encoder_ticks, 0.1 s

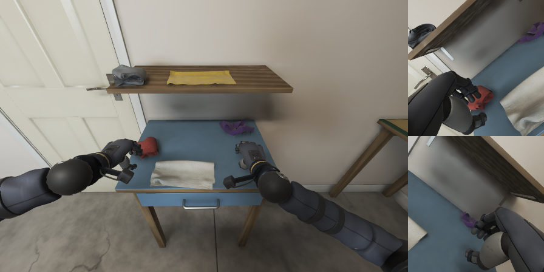R joints 36 42 -51 129 -4 -73 61, 552 -135 902, 56 5 -82, 82 8 57, 28, tips 15 25 124, 21 69 125, 4 68 125, -13 68 122, -28 71 109. L joints 64 73 -72 136 24 -58 70, 515 234 931, 42 -6 -91, -90 13 -42, 28, tips 15 -25 124, 21 -68 125, 4 -69 125, -13 -69 122, -28 -71 109. Torso joints 606. Base. Head 0 38. Camera 136 0 1330, 79 0 -62, 0 -100 0
2461,2527,1466,3519,2003,1222,2742,28,15,25,124,21,69,125,4,68,125,-13,68,122,-28,71,109,2779,2882,1234,3591,2326,1387,2844,28,15,-25,124,21,-68,125,4,-69,125,-13,-69,122,-28,-71,109,606,0,0,2048,2047,2481

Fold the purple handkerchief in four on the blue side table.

2484,2540,1473,3452,2033,1290,2741,28,15,25,124,21,69,126,4,68,125,-13,68,122,-28,71,109,2780,2882,1235,3592,2328,1386,2843,29,15,-24,124,21,-68,125,4,-69,125,-13,-68,122,-27,-71,109,605,0,0,2048,2048,2480
